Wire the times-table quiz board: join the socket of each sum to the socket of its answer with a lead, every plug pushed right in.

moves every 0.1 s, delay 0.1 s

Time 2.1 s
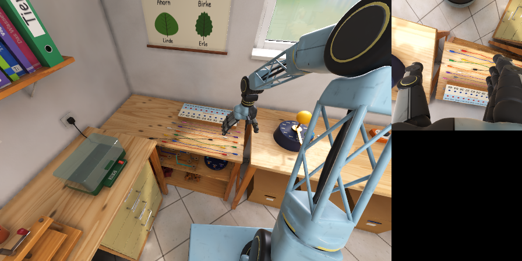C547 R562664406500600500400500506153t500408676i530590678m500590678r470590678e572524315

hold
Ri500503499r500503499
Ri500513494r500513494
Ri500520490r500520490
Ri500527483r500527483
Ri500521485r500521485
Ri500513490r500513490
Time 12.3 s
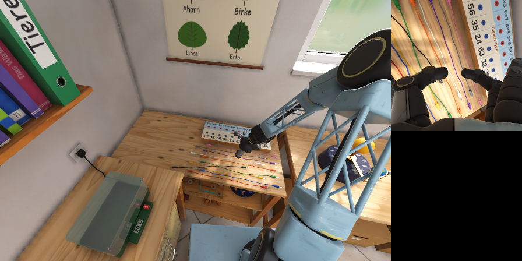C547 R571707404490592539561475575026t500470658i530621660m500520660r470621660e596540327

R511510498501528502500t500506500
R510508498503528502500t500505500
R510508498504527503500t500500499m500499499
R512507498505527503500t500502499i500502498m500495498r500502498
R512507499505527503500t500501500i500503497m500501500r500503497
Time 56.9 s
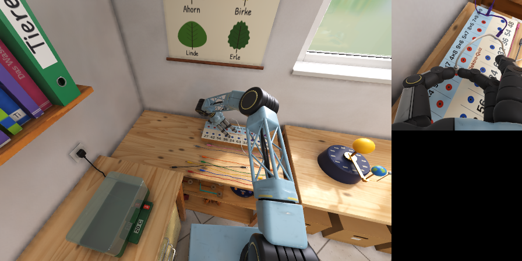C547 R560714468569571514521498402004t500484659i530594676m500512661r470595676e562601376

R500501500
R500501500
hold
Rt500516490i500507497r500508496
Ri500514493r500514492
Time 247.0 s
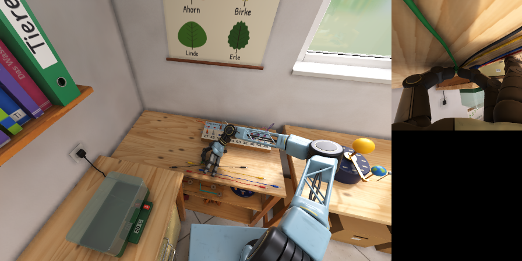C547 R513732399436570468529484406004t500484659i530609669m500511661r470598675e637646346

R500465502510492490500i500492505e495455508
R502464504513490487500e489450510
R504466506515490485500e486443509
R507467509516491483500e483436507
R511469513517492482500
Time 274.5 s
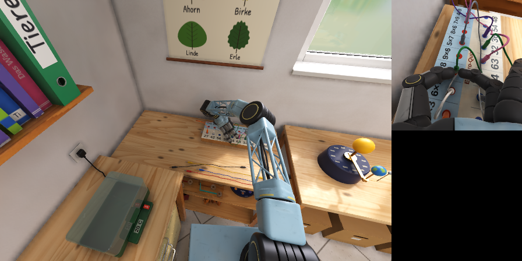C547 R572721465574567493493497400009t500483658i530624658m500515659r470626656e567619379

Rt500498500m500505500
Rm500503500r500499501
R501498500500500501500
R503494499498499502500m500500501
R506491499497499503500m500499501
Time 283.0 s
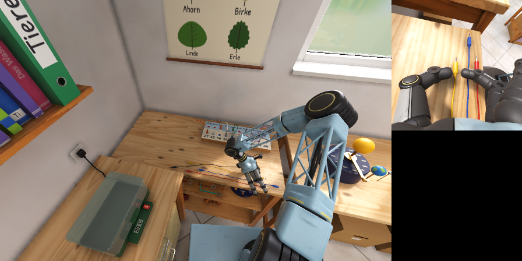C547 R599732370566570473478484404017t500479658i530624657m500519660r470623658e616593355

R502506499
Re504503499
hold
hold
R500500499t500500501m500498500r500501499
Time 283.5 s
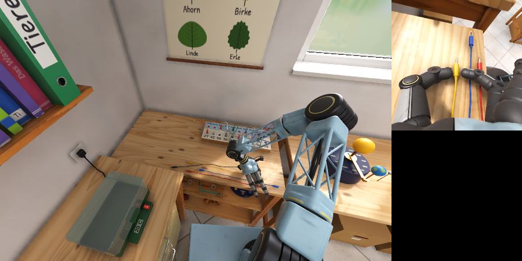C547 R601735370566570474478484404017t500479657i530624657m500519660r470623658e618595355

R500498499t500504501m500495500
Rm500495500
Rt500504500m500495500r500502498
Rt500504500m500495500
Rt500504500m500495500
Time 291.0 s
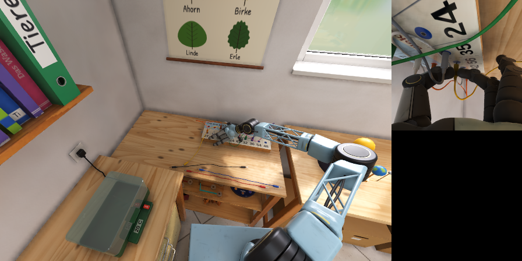C547 R547721453447570547437504423004t500484659i530599674m500511661r470599675e650635333

Rt500496499i500516489m500507499
Rt500495500i500513490m500507501r500511491
Rt500497500m500503501r500504496
Rt500499500r500504496
R500499500
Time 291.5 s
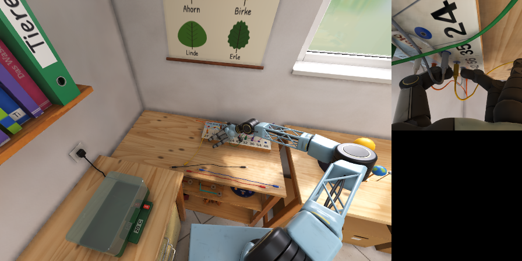C547 R546721453447570547437504423015t500480658i530624657m500518660r470621660e650636333

R498496501498501501500
R497492502496502503500
R496490503495503504500
R496491503495503504500
R496494502r500505496
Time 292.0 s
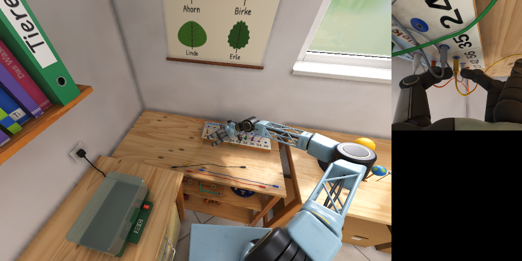C547 R545718454445570545434497425015t500480658i530625657m500518660r470621660e649635333

hold
R499500500r500502498
hold
Rt500502500m500498500
Rt500505500m500495500
Rm500495500
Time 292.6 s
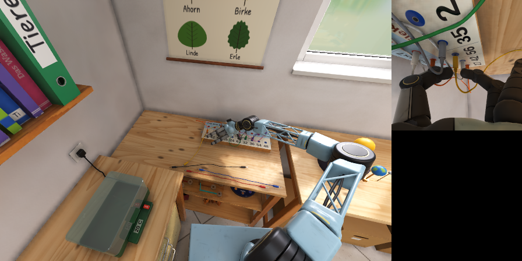C547 R545717454445570544434495425014t500480658i530625657m500517660r470624657e649635334

Rt500504500m500495500
Rt500499500m500495500
Rm500495500
Rt500500499m500499499
Rt500507497i500498502m500491495r500497503
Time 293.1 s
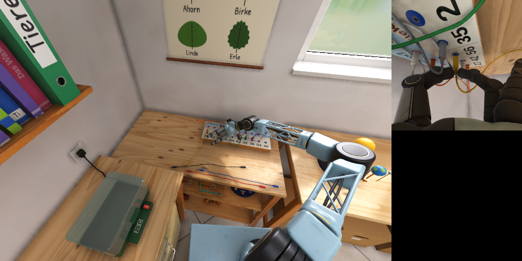C547 R545717454445570544434495425005t500482658i530625657m500510661r470624657e649635334

Rt500513494i500494505m500483489r500493506
Rt500516491i500492507m500478484r500493506
R500501500t500516491i500492506m500477484r500492506
R499503500i500492506r500492506
R499506500i500492506m500476484r500492506
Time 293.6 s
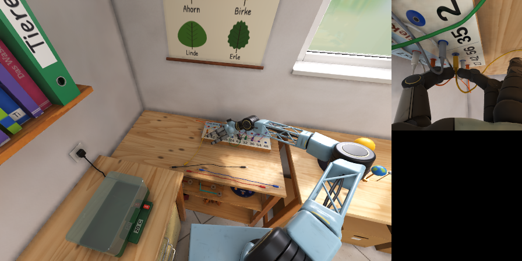C547 R545717454445570544434495425004t500483658i530617663m500511661r470617664e649635334

R499509501i500492505r500492505
R498511501499500500500i500492505r500492505
R498512501
R500511499t500515492i500494504m500479487r500493504
R500511499
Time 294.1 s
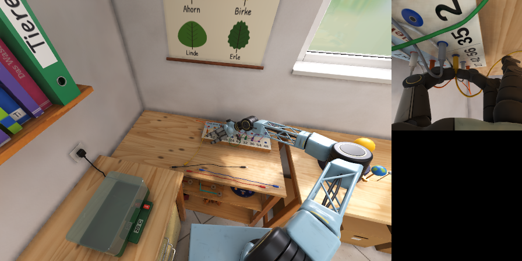C547 R544718455445571544434495425000t500486657i530606671m500507658r470605672e648637335

R500510499
Ri500500499r500497501
hold
Rt500514493i500500499r500498501
Ri500495502r500497501
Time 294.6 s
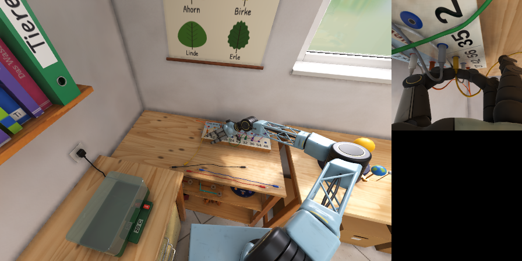C547 R544719456445571545434496425000t500486656i530601674m500507658r470598675e648637336

Rm500480488
R500505499t500509495i500503498m500487492r500505497
R500500500t500500499i500518489m500500498r500519489
R500499500t500494501i500521487m500510502r500520488
R501497499t500493501i500516489m500512502r500516489
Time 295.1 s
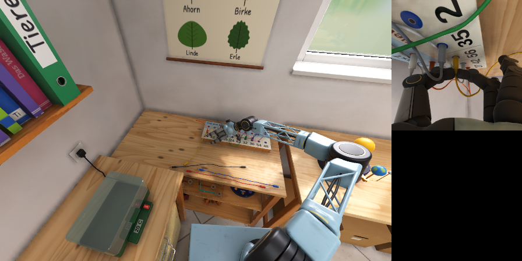C547 R544719455445571544434495425000t500485656i530604671m500508658r470603672e648636336

R507494495t500493502i500511492m500511503r500513490
R513489491501500500500t500496501i500508494m500504501
R519481488505500496500t500499500
R521475488509500492500r500502498
R518475491511500490500e507453487
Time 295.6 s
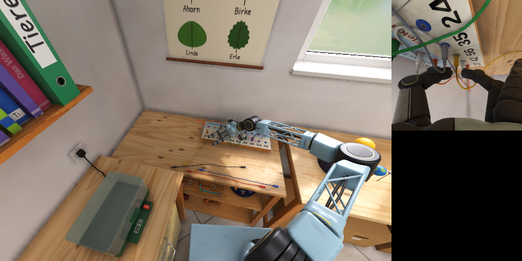C547 R548714452446571546434498425018t500478658i530625657m500520660r470623658e651632331

R513480495512500489500e502460491
R509483497512500489500e503475491
R508477497512500489500e508493487
R511463498512500490500e511494482
R505459494510499491500
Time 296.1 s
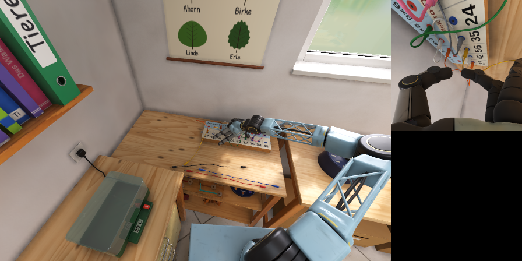C547 R556703449460568561436527428018t500479657i530624658m500519660r470624657e655615324

R485469484505495493500
R467484476499489495500
R459495472495484495500e484467512
R460498472494481494500e479465515
R461499473493480493500e478470517
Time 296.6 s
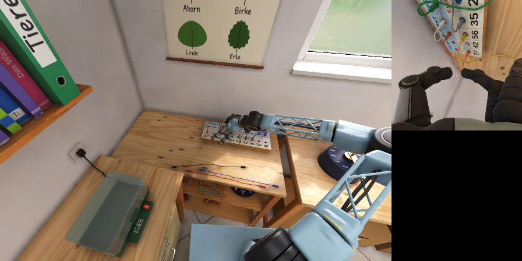C547 R547690440460570560451539422018t500479657i530624658m500519660r470624657e653602323

R463499475492479492500e480482518
R462500475492478492500e484500520
R462500474491477493500e487513522
R461500474490476493500e485519526
R460500474489476494500e480520530
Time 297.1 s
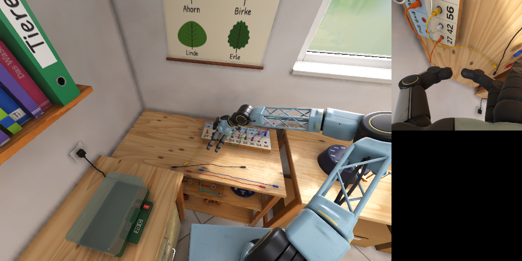C547 R527690426453581534489532406018t500479657i530624658m500519660r470624657e644596332

R460501475489476495500e477522532
R460502475489477496500
R460505474488477497500
R460507474487477498500
R460511475486478499500
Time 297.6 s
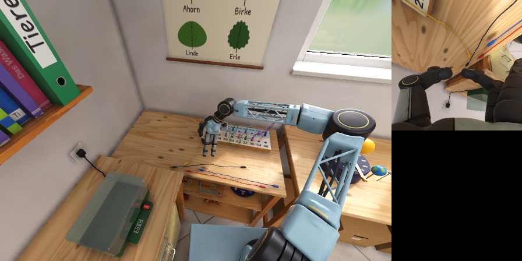C547 R507691412454589498531514406018t500479657i530624658m500519660r470624657e631606348

R461516475485480501500
R463523476484482503500
R468530479483486505500
R477536486484491506500
R487538492485496506500
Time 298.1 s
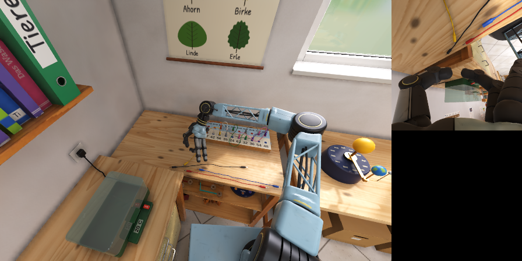C547 R488700399458582460561492421018t500479657i530624658m500519660r470624657e613625365

R496531497489499505500
R499522499493501503500
R501511500
R500504500
hold
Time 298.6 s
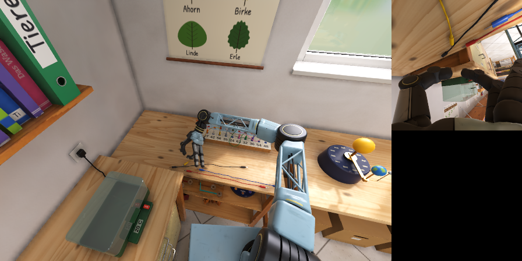C547 R484714396454570445564483425018t500479657i530624658m500519660r470624657e607642367

R500500500500500500500
hold
hold
hold
R501507501
R501516502
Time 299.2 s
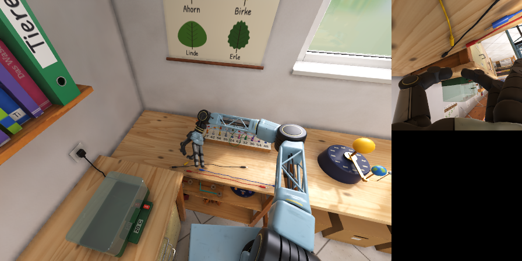C547 R484714397454570445564484425018t500479657i530624658m500519660r470624657e607642367

R502526503500500501500
R502531503e498523498
R501534500
R499531499
R498523498
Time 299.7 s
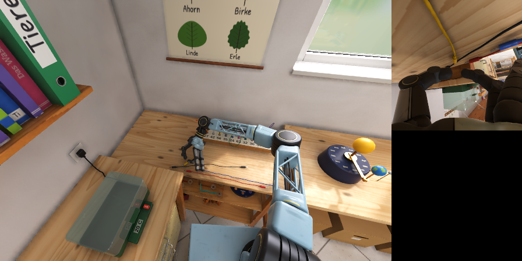C547 R485729398454569445564484425018t500479657i530624658m500519660r470624657e606651367

R498515497
R499507498
R499502499
Rt500500501
hold
hold
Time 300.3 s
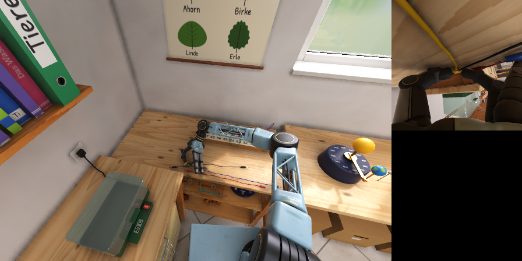C547 R484734397454570445564484425017t500479657i530624658m500519660r470624657e605655367

R500500499t500503501m500496500
R499499499t500504501m500495500
Rt500504500m500495500
Rt500504500m500495500
R500500500t500504500m500495500
Rt500504500m500495500
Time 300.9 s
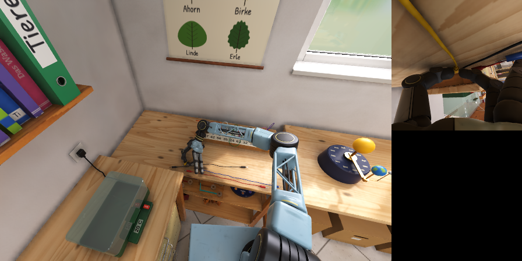C547 R484734397454570445564484425008t500483658i530624658m500514660r470624657e605654367

R500501500t500500499m500499499
Rt500504496i500499501m500490494r500497503
Rt500510493i500495504m500482488r500495505
Rt500514491i500491507m500477484r500493506
Ri500492506r500492506
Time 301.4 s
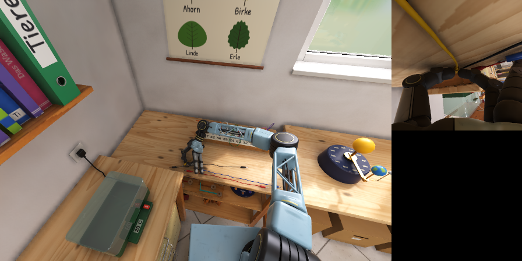C547 R484734397454570445564484425005t500484658i530622659m500512660r470622659e605654367

Rt500515491i500492506m500476484r500492506
Ri500492506r500492506
Rr500492505
Ri500492506r500492505
Rm500476484r500492505
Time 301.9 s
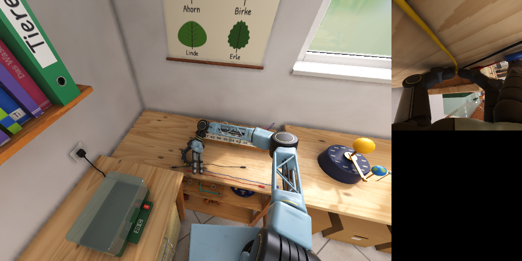C547 R484734397454570445564483425005t500484658i530616664m500512661r470610669e604654367

R500498500i500492505r500492505
R500490500501500501500
R500480500503499501500i500492505
R500471501508496498500i500492505m500475484
R501465504514494495500i500492505r500499500
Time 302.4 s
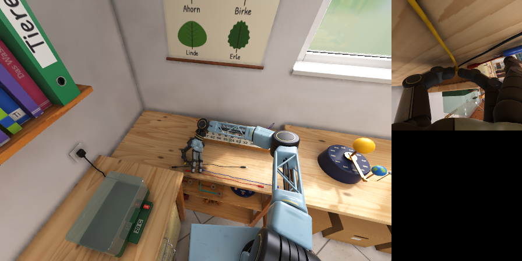C547 R484730397454571446565485425004t500484659i530608669m500512661r470600675e605651367

R504462511519493492500t500516490i500492505
R509464517522493490500
R513469524524494489500r500497501
R516475529524495489500
R518481533523497489500e495452496
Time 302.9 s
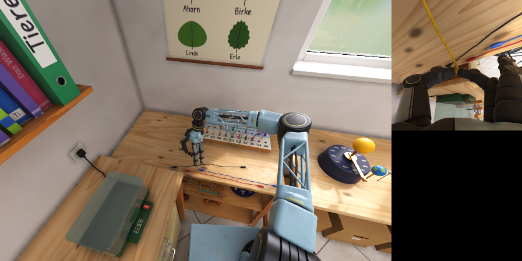C547 R488713404471591469572499431004t500484659i530599675m500511661r470598675e605623368

R519486535523498488500e492457496
R519490536523499488500
R520492537522500487500
R521495539521501487500
R521498541520501486500
